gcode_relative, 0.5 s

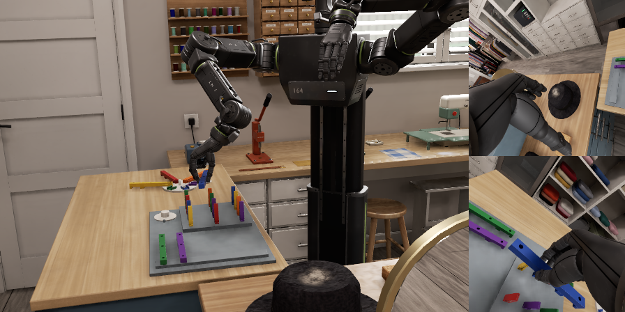R 557 -179 161, 1 0 -100, 48 -87 0, 12, tips 12 28 105, 18 52 107, 3 52 108, -8 34 56, -18 33 50. L 533 179 456, 0 0 -100, -100 0 0, 81, tips 13 10 103, 18 -89 104, 3 -90 105, -11 -90 102, -24 -88 86. Base. Camera 1666 557 557, -84 -48 -24, -49 87 -4

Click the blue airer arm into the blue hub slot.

T1 G91 G1 X3.1 Y2.2 Z-1.3 A0.0 B0.2 C0.0 S0.0
T2 G91 G1 X4.0 Y2.8 Z-2.0 A-0.1 B0.2 C0.0 S80.6
M100 (base) -25.3 -21.4 0.0
